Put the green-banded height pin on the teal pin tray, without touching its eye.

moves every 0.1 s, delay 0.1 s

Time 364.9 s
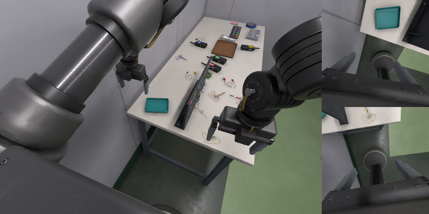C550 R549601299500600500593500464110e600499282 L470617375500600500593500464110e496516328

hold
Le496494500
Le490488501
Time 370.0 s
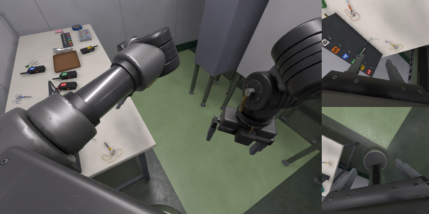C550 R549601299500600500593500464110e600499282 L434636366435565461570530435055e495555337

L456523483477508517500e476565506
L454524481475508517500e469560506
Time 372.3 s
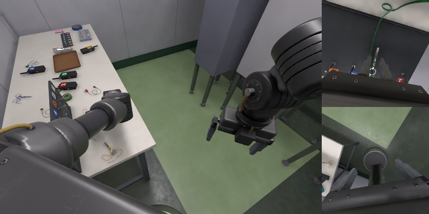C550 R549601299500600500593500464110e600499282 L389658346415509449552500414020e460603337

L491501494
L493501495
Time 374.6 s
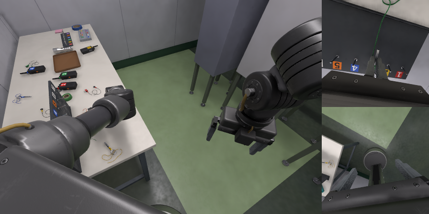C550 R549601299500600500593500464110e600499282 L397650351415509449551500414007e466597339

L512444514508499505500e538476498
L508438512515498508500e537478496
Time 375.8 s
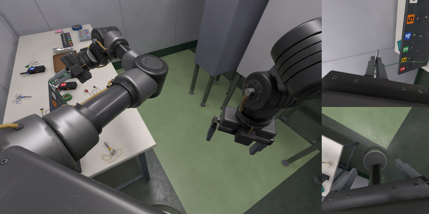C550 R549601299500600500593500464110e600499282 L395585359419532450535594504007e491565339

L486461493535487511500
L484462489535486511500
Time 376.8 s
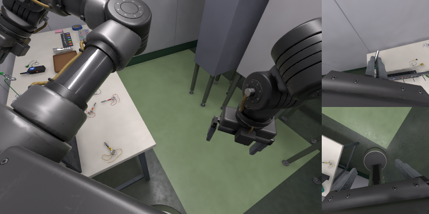C550 R549601299500600500593500464110e600499282 L370566337435564459468526591007e478535345

L474522471529474507500
L477529473528474506500
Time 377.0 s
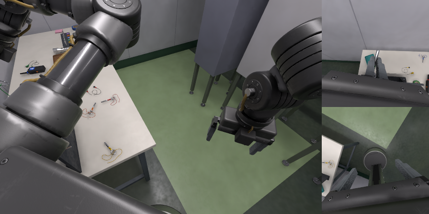C550 R549601299500600500593500464110e600499282 L366569333439568461454510588007e472531347

L479538474526475503500
L481548475524477500500
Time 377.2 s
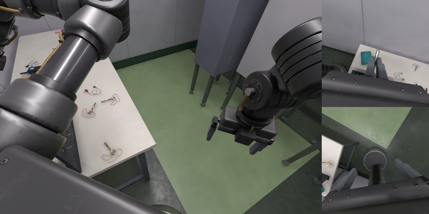C550 R549601299500600500593500464110e600499282 L361579326445576464436490576007e465529349

L483556478518484495500
L486562481513492490500
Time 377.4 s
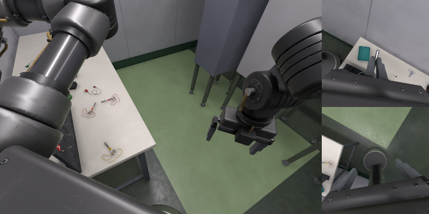C550 R549601299500600500593500464110e600499282 L358588323450580467429484569007e455530351

L490565485510498487500e448509507
L493566487509500487500e447513504
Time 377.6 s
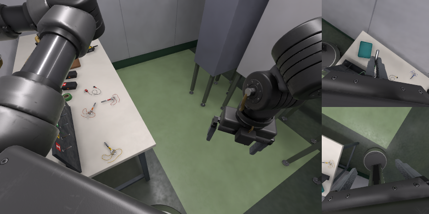C550 R549601299500600500593500464110e600499281 L356601320459587472426486566007e445532353

L495566489508500487500e447519502
L496567489508500486500e443524499
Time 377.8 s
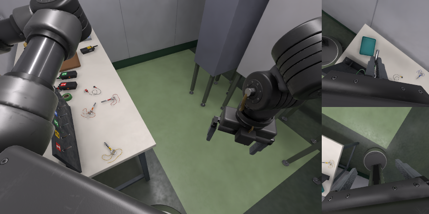C550 R549601299500600500593500464110e600499282 L354619317469593478425490565007e434537353

L496565490508500486500e443524495
L495565490509499487500e440527489
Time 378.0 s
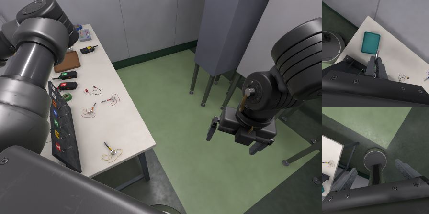C550 R549601299500600500593500464110e600499282 L354633315479596483424494564007e422542353

L494566489508500488500e443531486
L493564488507500490500
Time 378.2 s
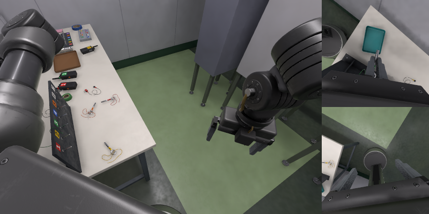C550 R549601299500600500593500464110e600499281 L352646312487598488423498564007e411548350

L492561486506500492500
L491557486504500494500
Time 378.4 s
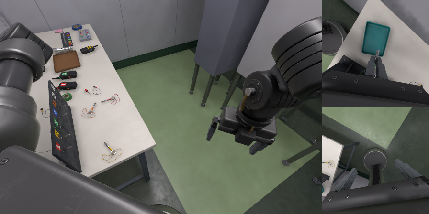C550 R549601299500600500593500464110e600499281 L351656310491599491423499564007e401556346

L491548487502500497500
L492537488
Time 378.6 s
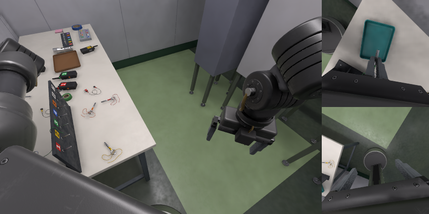C550 R549601299500600500593500464110e600499281 L349667308494600492423500563007e395563343

L494525491501500500500
L496514494
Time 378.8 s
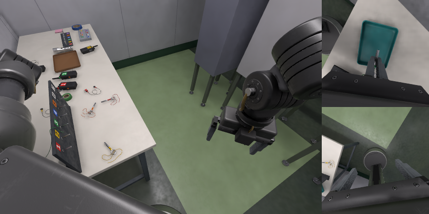C550 R549601299500600500593500464110e600499281 L347673306495600493423500563007e392568340

L498506497
hold
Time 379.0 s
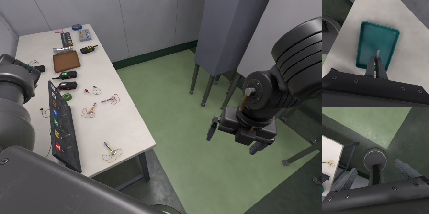C550 R549601299500600500593500464110e600499282 L347674305494600493423500563007e391569339

hold
hold
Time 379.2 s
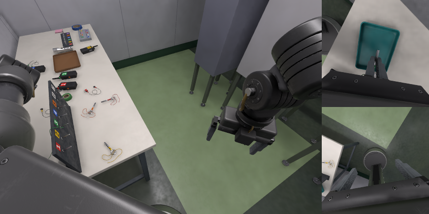C550 R549601299500600500593500464110e600499281 L347674305494600493423500563007e391569339

hold
hold
